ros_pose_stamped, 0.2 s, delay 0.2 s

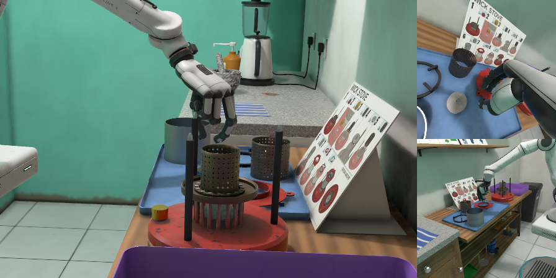R 670 162 130, 0 0 -100, 93 -37 0, 30, tips 21 41 177, 34 92 178, 9 92 178, -14 57 94, -31 55 85. Camera 901 -1369 492, -15 96 -24, 99 16 3
pose: {position: {x: 0.6696, y: 0.1621, z: 0.1299}, orientation: {x: 0.827, y: 0.562, z: 0.001, w: 0.002}}
gripper: {position: 0.0301}
thumb: {thumb_x: 0.0214, thumb_y: 0.0408, thumb_z: 0.1767}
index: {index_x: 0.0335, index_y: 0.0922, index_z: 0.1778}
middle: {middle_x: 0.0089, middle_y: 0.0922, middle_z: 0.1777}
ring: {ring_x: -0.0141, ring_y: 0.0570, ring_z: 0.0941}
little: {little_x: -0.0306, little_y: 0.0555, little_z: 0.0851}

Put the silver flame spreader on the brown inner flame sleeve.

pose: {position: {x: 0.6601, y: 0.2105, z: 0.0851}, orientation: {x: 0.822, y: 0.569, z: 0.001, w: 0.000}}
gripper: {position: 0.0299}
thumb: {thumb_x: 0.0215, thumb_y: 0.0409, thumb_z: 0.1767}
index: {index_x: 0.0328, index_y: 0.0919, index_z: 0.1780}
middle: {middle_x: 0.0089, middle_y: 0.0921, middle_z: 0.1770}
ring: {ring_x: -0.0141, ring_y: 0.0571, ring_z: 0.0947}
little: {little_x: -0.0300, little_y: 0.0562, little_z: 0.0847}
